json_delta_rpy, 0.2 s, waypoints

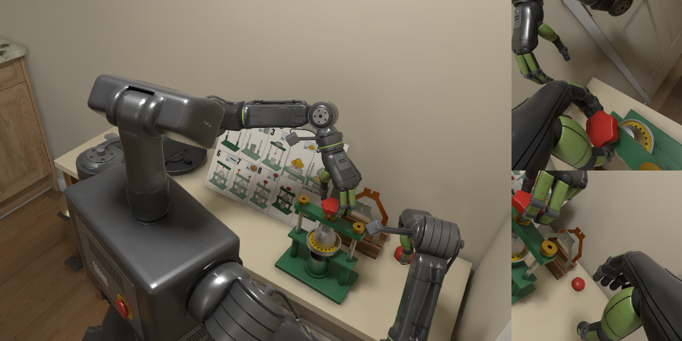R 498 -250 275, 21 5 -98, 80 56 20, 62, tips 15 8 124, 21 85 125, 4 85 125, -13 86 122, -28 88 109. L 485 -57 264, 0 0 -100, 19 98 0, 47, tips 15 -16 124, 24 -78 125, 6 -78 125, -10 -43 56, -22 -42 51. Base. Camera -222 -473 977, 56 55 -62, 73 -68 7

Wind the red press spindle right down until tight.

{"right": {"position": {"x": 0.2, "y": 0.0, "z": 0.0}, "rotation": {"roll": -0.1, "pitch": 0.0, "yaw": 0.0}, "grip": 0.65, "thumb": {"thumb_x": 0.1, "thumb_y": -0.4, "thumb_z": -0.1}, "index": {"index_x": 0.0, "index_y": 0.2, "index_z": -0.2}, "middle": {"middle_x": 0.0, "middle_y": 0.1, "middle_z": 0.0}, "ring": {"ring_x": 0.0, "ring_y": -0.6, "ring_z": -0.1}}, "left": {"position": {"x": 0.5, "y": -0.6, "z": -0.1}, "rotation": {"roll": 0.1, "pitch": 0.1, "yaw": 2.8}, "grip": 0.52, "thumb": {"thumb_x": 0.0, "thumb_y": 3.1, "thumb_z": 0.0}, "index": {"index_x": 0.1, "index_y": -2.5, "index_z": 0.0}, "middle": {"middle_x": 0.0, "middle_y": -2.0, "middle_z": 0.0}, "ring": {"ring_x": -0.1, "ring_y": -0.3, "ring_z": -0.4}, "little": {"little_x": 0.5, "little_y": 0.5, "little_z": 0.4}}}
